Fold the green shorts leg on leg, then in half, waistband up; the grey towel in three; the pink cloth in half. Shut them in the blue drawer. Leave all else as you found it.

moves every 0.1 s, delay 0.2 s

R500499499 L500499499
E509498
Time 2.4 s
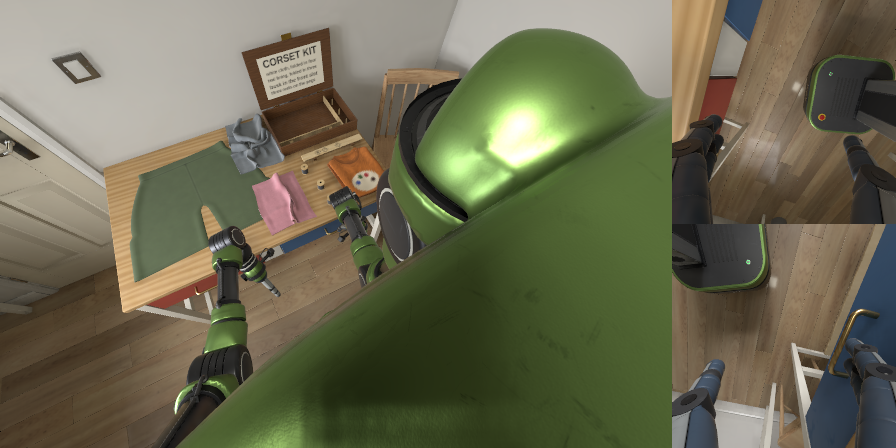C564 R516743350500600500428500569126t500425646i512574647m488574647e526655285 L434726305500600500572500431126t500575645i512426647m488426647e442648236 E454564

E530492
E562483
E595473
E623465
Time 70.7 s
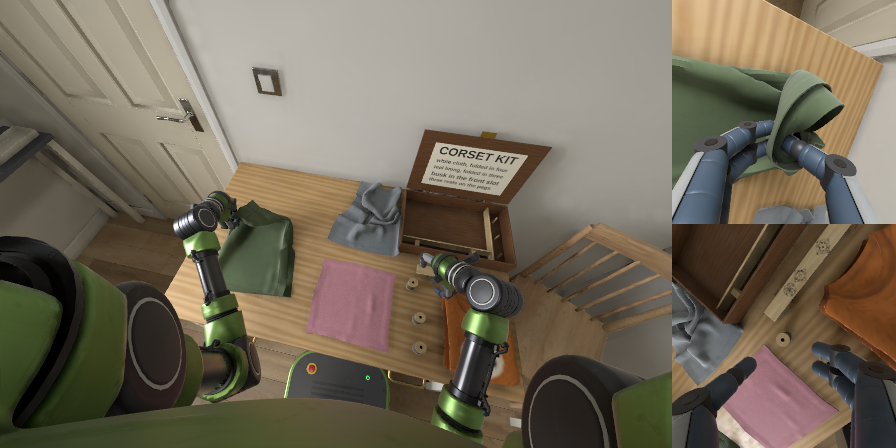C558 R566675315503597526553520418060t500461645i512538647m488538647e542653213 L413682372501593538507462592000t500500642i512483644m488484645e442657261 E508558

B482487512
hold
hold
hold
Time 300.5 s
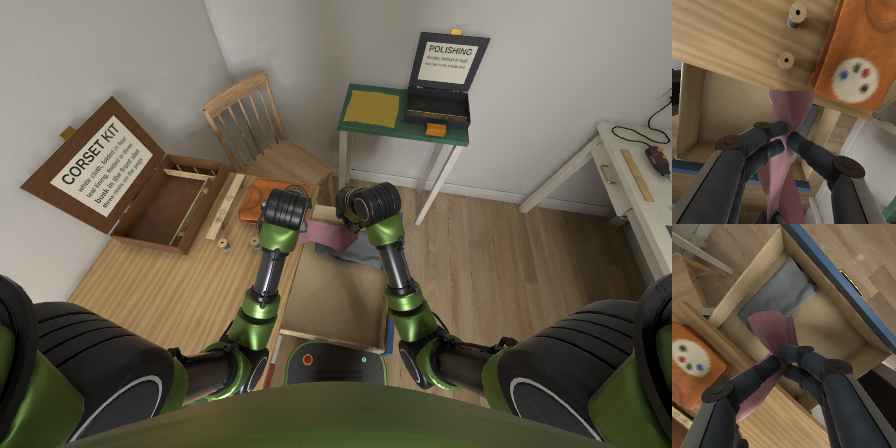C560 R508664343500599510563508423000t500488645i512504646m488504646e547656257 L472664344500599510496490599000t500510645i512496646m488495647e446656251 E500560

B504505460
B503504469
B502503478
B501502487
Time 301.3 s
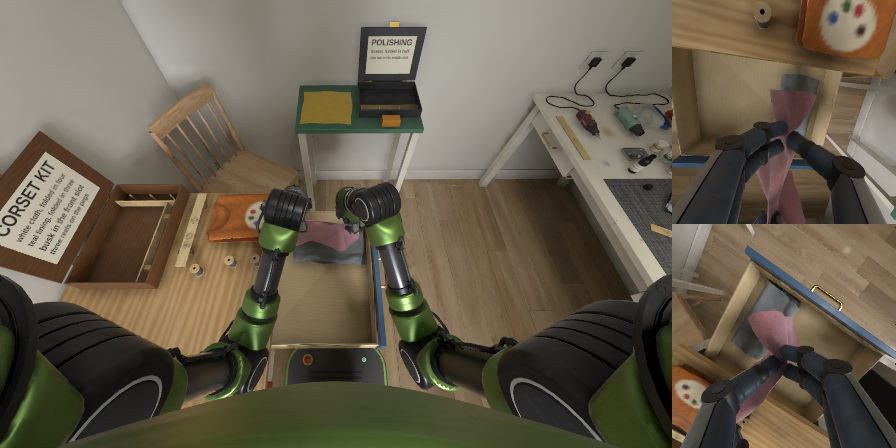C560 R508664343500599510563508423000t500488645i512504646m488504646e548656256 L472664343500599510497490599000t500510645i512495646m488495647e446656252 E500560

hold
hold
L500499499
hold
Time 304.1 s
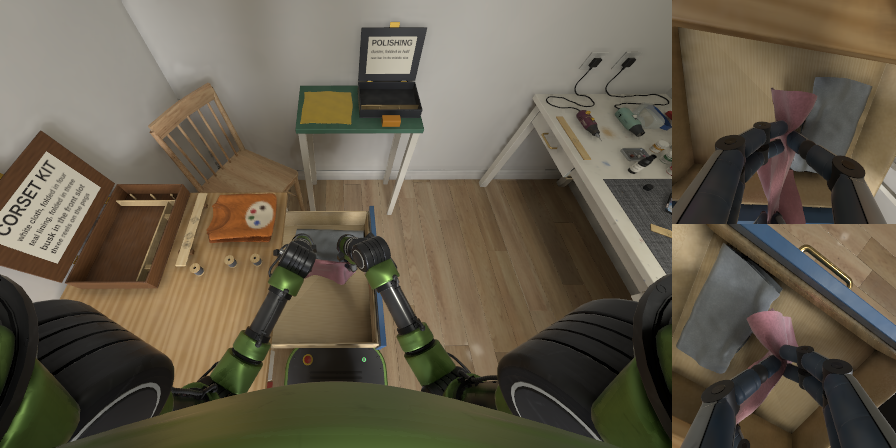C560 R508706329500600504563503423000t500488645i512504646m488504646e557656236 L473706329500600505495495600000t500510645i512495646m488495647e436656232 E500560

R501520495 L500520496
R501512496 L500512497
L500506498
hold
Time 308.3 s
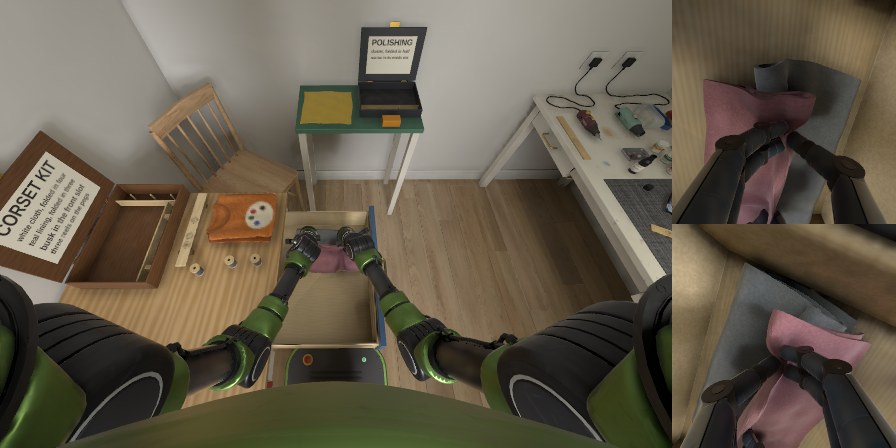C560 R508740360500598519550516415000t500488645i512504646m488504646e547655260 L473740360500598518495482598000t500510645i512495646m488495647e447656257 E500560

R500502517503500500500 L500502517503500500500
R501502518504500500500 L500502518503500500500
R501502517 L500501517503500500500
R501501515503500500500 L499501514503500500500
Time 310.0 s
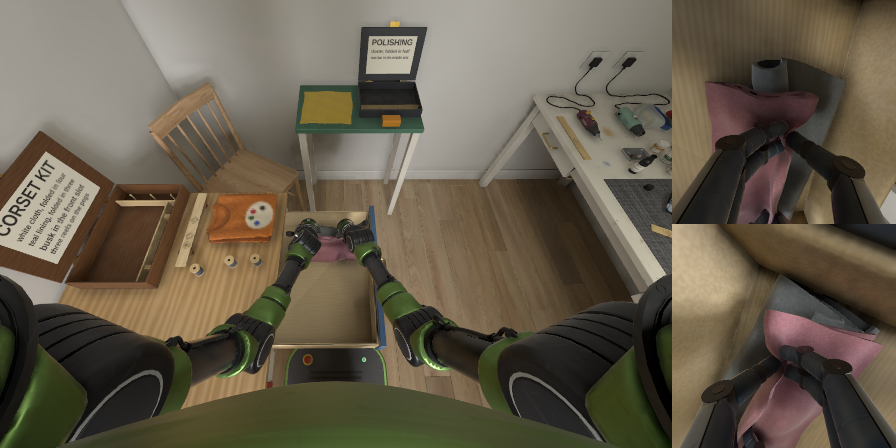C560 R508738368500597523551520416000t500488645i512504646m488504646e545654265 L473738368500597523495477597000t500510645i512496646m488495647e449655262 E500560

R500485485497499499500 L500485485497500500500
R500485484497499499500 L500485485497500500500
R500485485497499499500 L500485485497500500500
R500485485497498500500 L500485485497500500500
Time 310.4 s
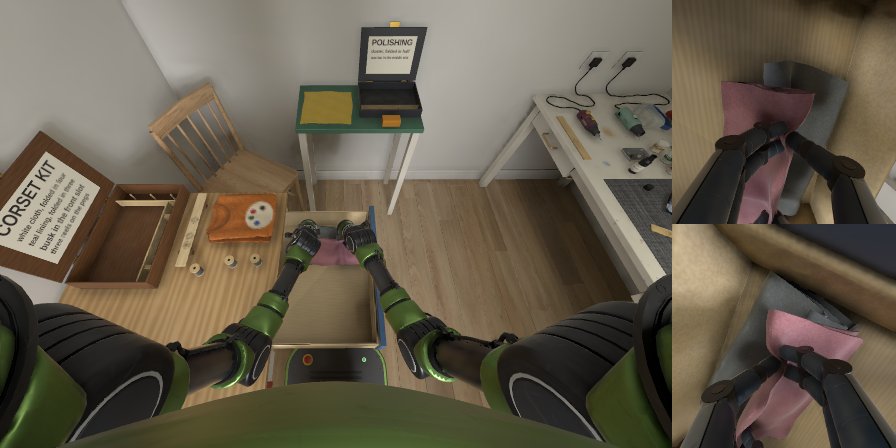C560 R508733363500598520552517417000t500489645i512504646m488504646e547655260 L473733363500598520495480598000t500510645i512496646m488495647e447656257 E500560

R500485485497498500500 L500485485497500500500
R500485485497498500500 L500485485497500500500
R501485485497499500500 L500485485497500500500
R501485485497499500500 L500484485497500500500
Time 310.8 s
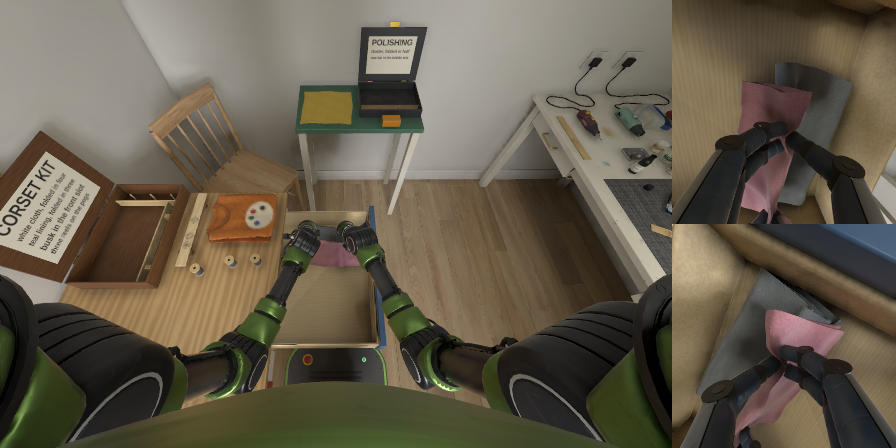C560 R508729359500599517554514417000t500489645i512504646m488504646e548656256 L473728359500599517495483598000t500510645i512496646m488495647e445656252 E500560

R500484485497499500500 L500485485497500500500
R500485484497498500500 L500485485497500500500
R500485485497498499500 L500485485
R500485485 L500485484498500500500
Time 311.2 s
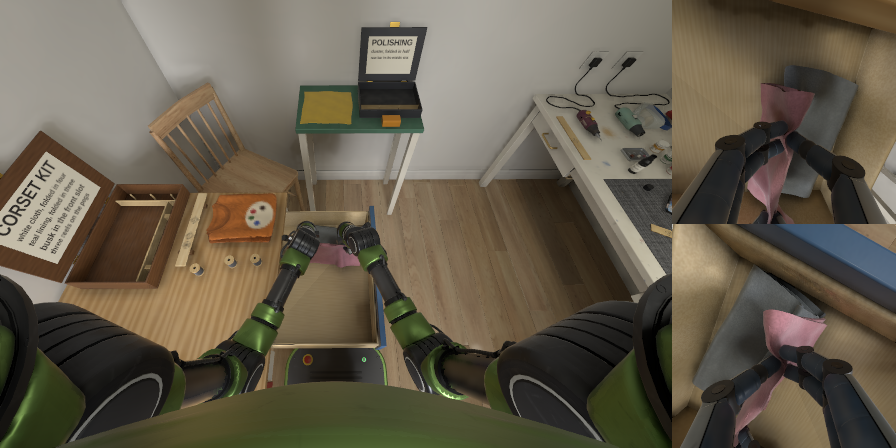C560 R508723353500599513555511417000t500489645i512504646m488504646e550656252 L473723353500599513495487599000t500510645i512496646m488495647e444656248 E500560

R500485484498499500500 L500485484498500500500
R500485484498498500500 L500485485498500500500
R500485485 L500485485
R501485486 L500484486
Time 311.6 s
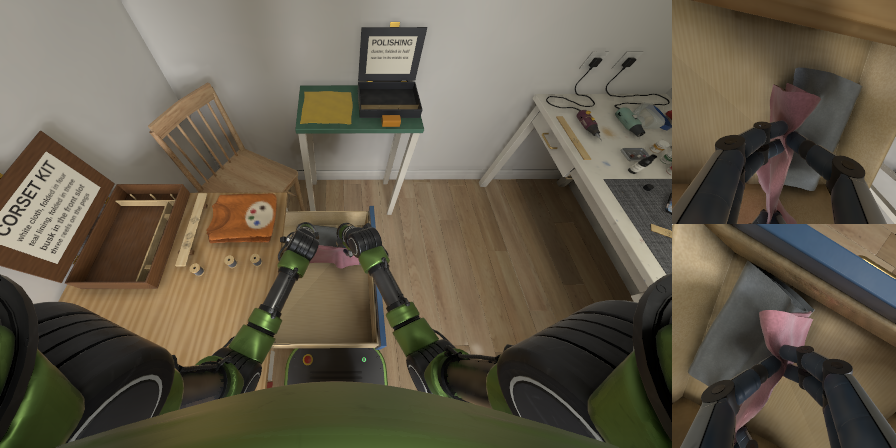C560 R508718348500599511557509418000t500489645i512504646m488504646e551656248 L473718348500599511495489599000t500510645i512496646m488495647e443657245 E500560

R500484486499499500500 L500484486499500500500
R500483486499498500500 L500484486
R500483487 L500483487
R501483488 L500483488
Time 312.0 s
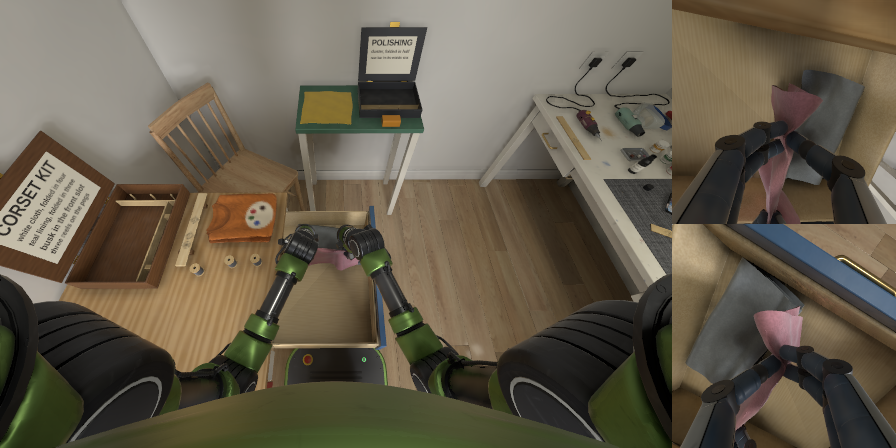C560 R508714344500600509558508419000t500489645i512504646m488504646e553657245 L473714344500600510495490599000t500510645i512495646m488495647e441657241 E500560

R501485490 L500485490
R500488492 L500488493
R500493495 L500492495
R500496498500499500500
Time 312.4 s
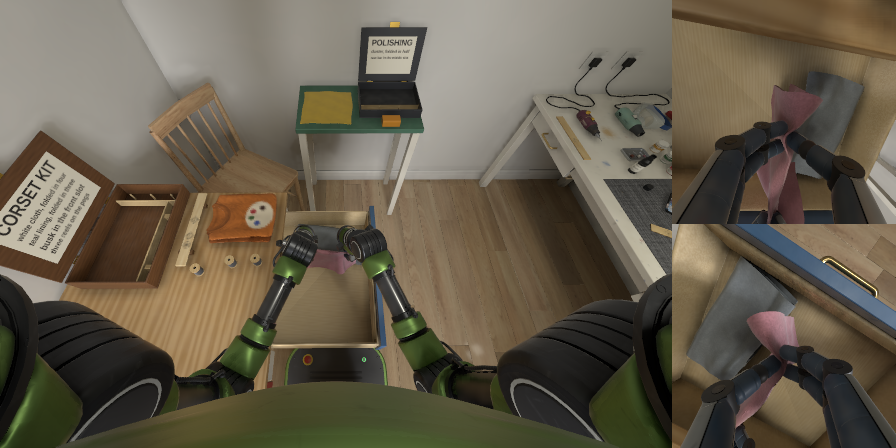C560 R508707339500600509559507420000t500489645i512504646m488504646e554657242 L473707340500600509495491599000t500510645i512495646m488495647e440656238 E500560

hold
hold
hold
hold
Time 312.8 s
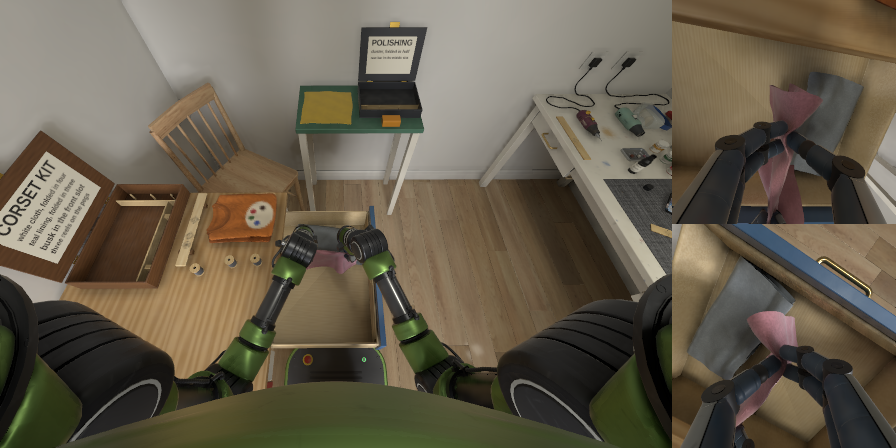C560 R508706338500600509560507420000t500489645i512504646m488504646e554657241 L473706339500600509495491599000t500510645i512495646m488495647e439656237 E500560

hold
hold
hold
hold
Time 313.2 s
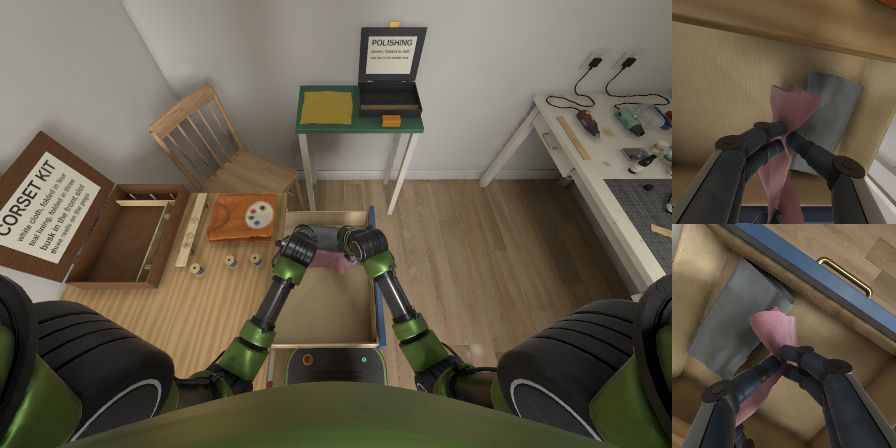C560 R508706338500600509560507420000t500489645i512504646m488504646e554657241 L473706339500600509495491599000t500510645i512495646m488495647e439656237 E500560

hold
hold
hold
hold
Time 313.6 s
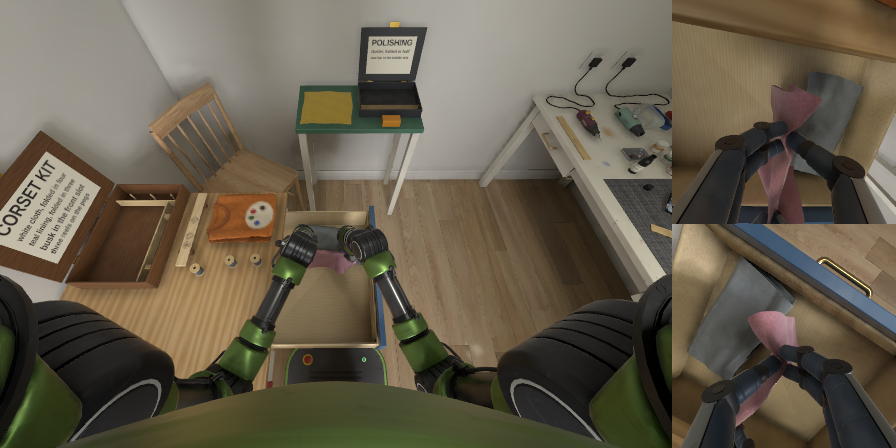C560 R508706338500600509560507420000t500489645i512504646m488504646e554657241 L473706339500600509495491599000t500510645i512495646m488495647e439656237 E500560

hold
hold
hold
R500497502 L500497503
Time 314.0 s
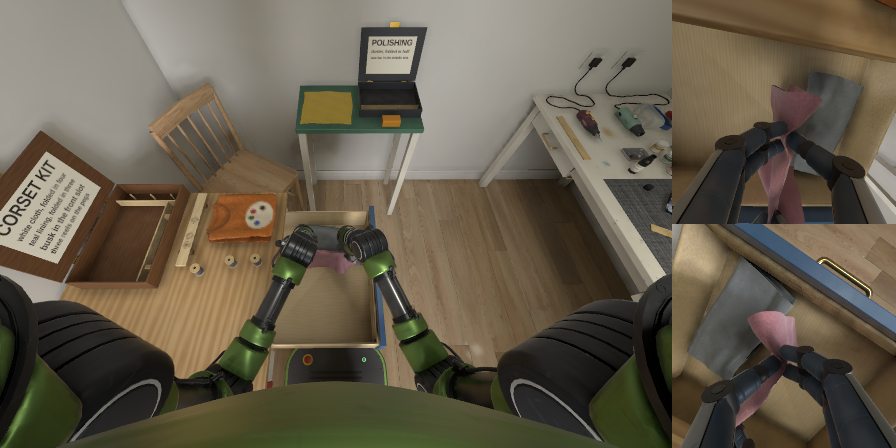C560 R508706339500600509560507420000t500489645i512504646m488504646e554657241 L473706339500600509495491599000t500510645i512495646m488495647e439656237 E500560

R500494506501501500500 L500495507
R500491512 L500491512501500500500
R500489516501502500500 L499489516
R500488519 L499487519502500500500
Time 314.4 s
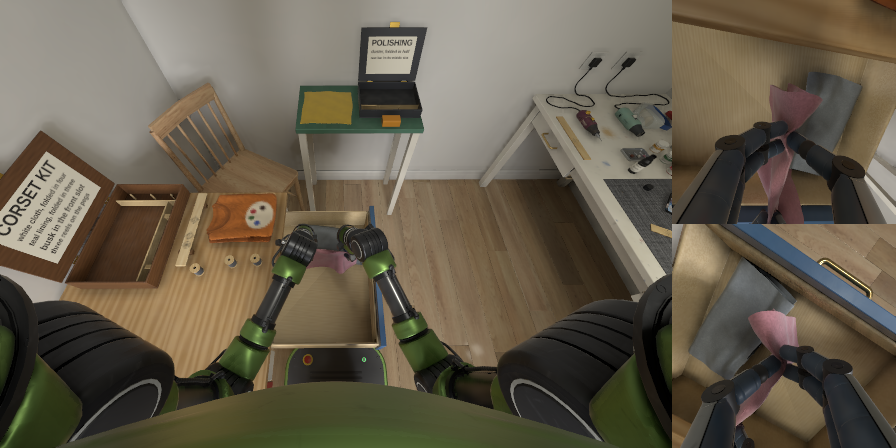C560 R508705339500600509560507420000t500489645i512504646m488504646e554657242 L473705340500600509495491599000t500510645i512495646m488495647e440656238 E500560

R500487520502501500500 L499488520
R500487520502501500500 L499488520502500501500
R500487520502501500500 L499488520
R500488521502502500500 L500488521502500500500
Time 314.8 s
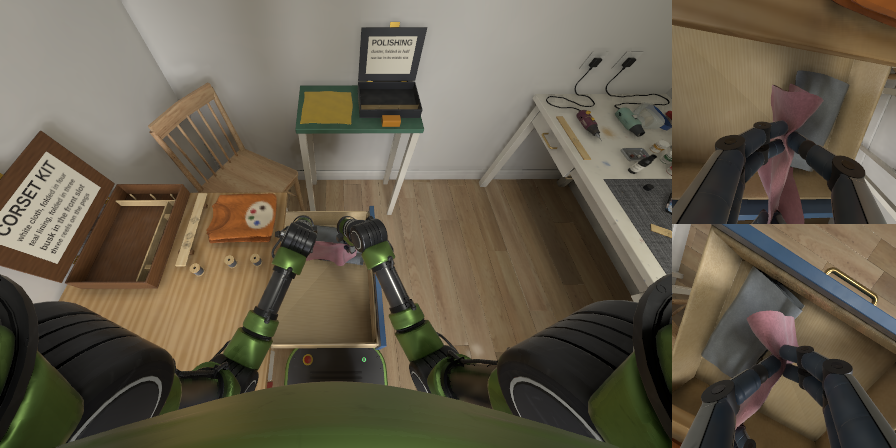C560 R508701345500599510558508419000t500489645i512504646m488504646e552657246 L473701346500599510495490599000t500510645i512495646m488495647e442657243 E500560

R500489521 L500489521
R500491522502502500500 L500491522502500500500
R500492522 L499493522
R500494523502502500500 L499493523502500500500
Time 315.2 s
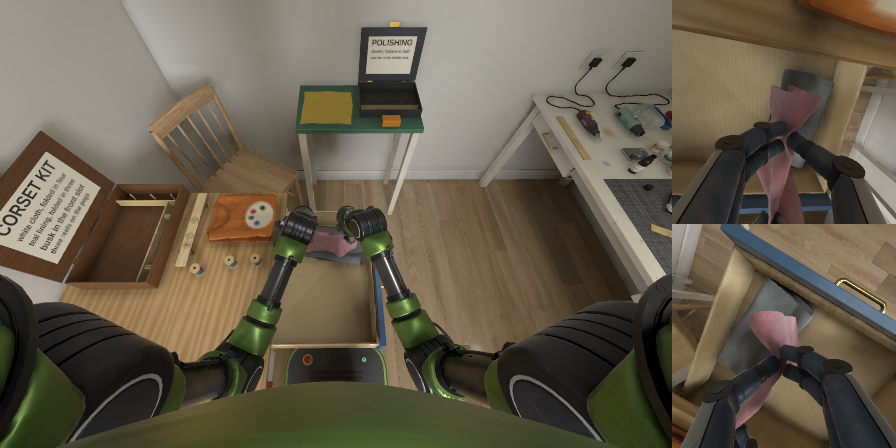C560 R508698353500599512557510418000t500489645i512504646m488504646e550656252 L473698353500599512495488599000t500510645i512495646m488495647e444656249 E500560

R500495523502502500500 L500494523502500500500
R500495523502502500500 L500495523502500500500
R501496523502501500500 L500496523502500500500
R501496523502501500500 L500496522502500500500
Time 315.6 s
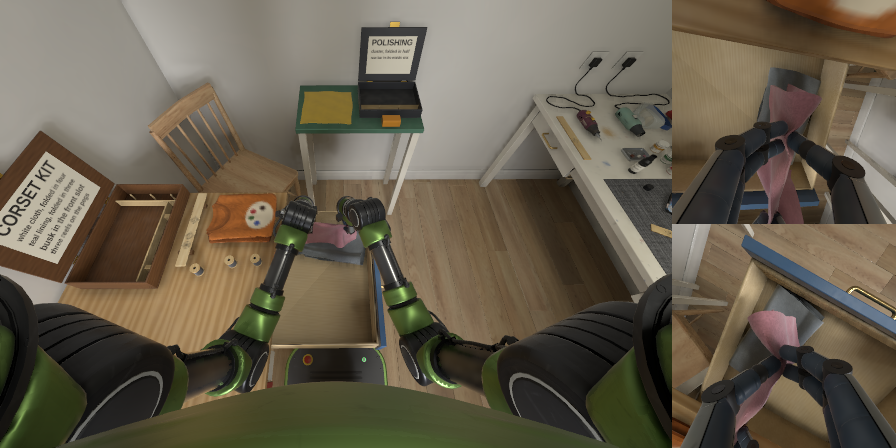C560 R508695361500599514555512418000t500489645i512504646m488504646e547655258 L473696361500599514495486599000t500510645i512495646m488495647e446656255 E500560

R500496522502501500500 L500496523502500500500
R500496523502502500500 L500496523502500500500
R500496523502502500500 L499497523502500500500
R500497523502502500500 L500497523502500500500
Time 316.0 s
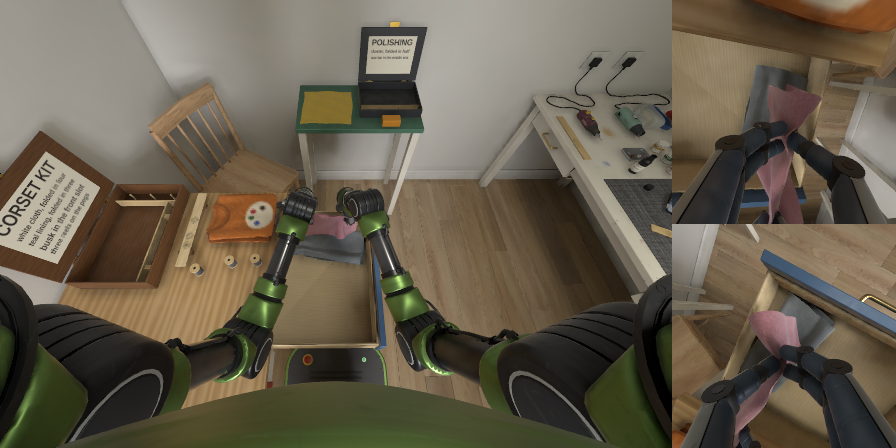C560 R508694369500599516554513417000t500489645i512504646m488504646e546654264 L473695369500599516495484599000t500510645i512495646m488495647e448655261 E500560

R500497523 L500497523502500500500
R501497523502502501500 L500497524502500500500
R501497524502502501500 L499498523502500500500
R500498523502502501500 L499498523502500500500
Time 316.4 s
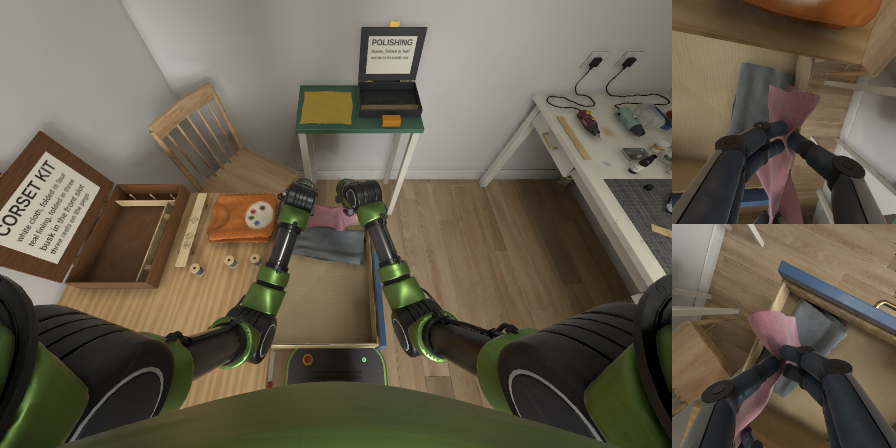C560 R508694376501598517553514416000t500489645i512504646m488504646e544652271 L473694376500599517495483598000t500510645i512496646m488495647e450653268 E500560

R500498523503501500500 L500498523502500500500
R500499523502502500500 L500499523502500500500
R501499523502502500500 L500499523502500500500
R501501523502502501500 L499501523502500500500
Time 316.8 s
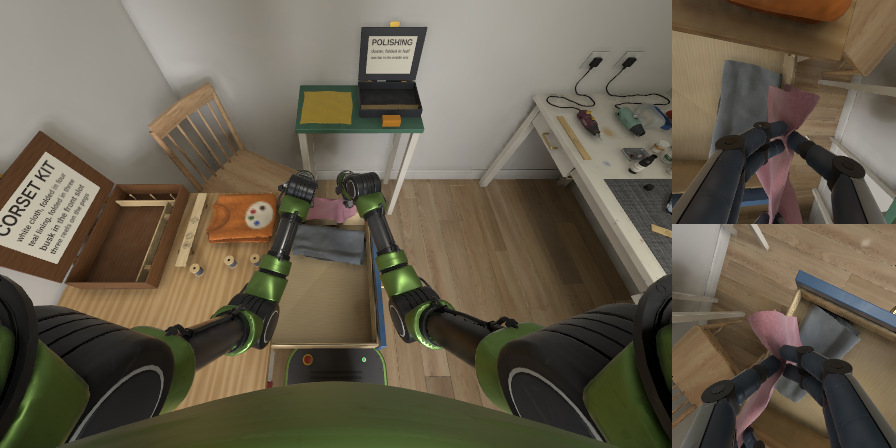C560 R508693385500598519551517415000t500489645i512504646m488504646e542650277 L473693385500598519495481598000t500510645i512496646m488495647e451651274 E500560

R501503522502502501500 L500502523502500500500
R500504522 L500504522502500500500
R500506522502502500500 L500506522
R500507521502502500500 L499508521502500500500
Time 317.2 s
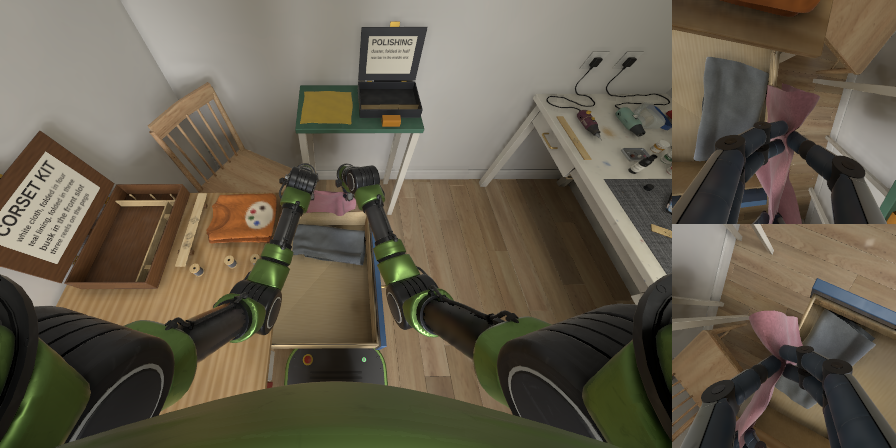C560 R508694393500598521549519415000t500489645i512504646m488504646e541647283 L473694393500598521495479598000t500510645i512496646m488495647e452648281 E500560

R500510520502502500500 L499510520
R500513515502502501500 L500513515503500500500
R501517509503502501500 L500517509
R501520501503502501500 L500520501503500500500
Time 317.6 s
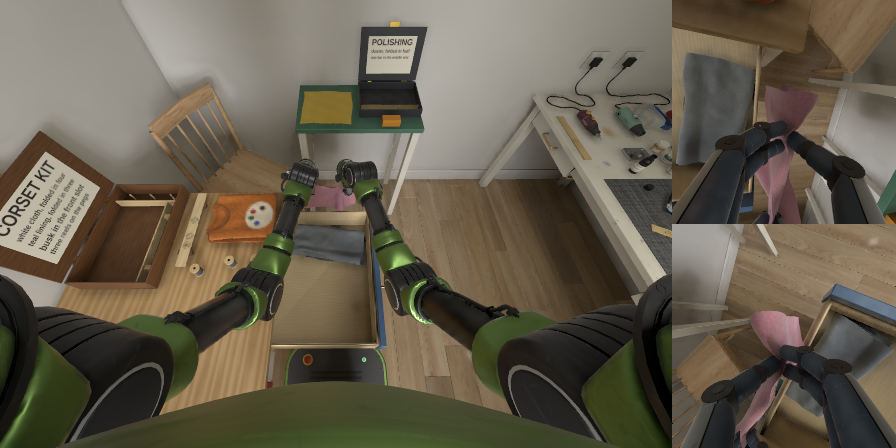C560 R508696401500597523547520414000t500489645i512504646m488504646e540644289 L473697401500597522495478597000t500510645i512496646m488495647e453645287 E500560

R501521495503502500500 L500521495
R500521490 L499521490503500500500
R500521488502501500500 L500521488
R500520486502501500500 L500520486502500500500
